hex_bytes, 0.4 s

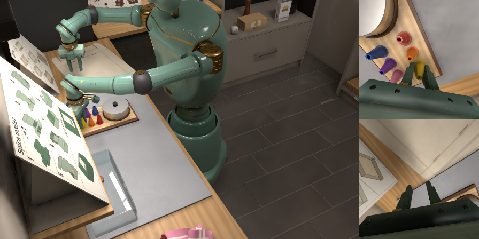R -505 943 1417, 0 100 1, 100 0 8, 36. L -429 1029 1121, 1 100 1, -23 1 -97, 25. Base. Camera 1084, 0 67 74, 100 0 0

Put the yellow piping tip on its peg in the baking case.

800800800800800800AD47F58028927ED80E7FEAEB800800800
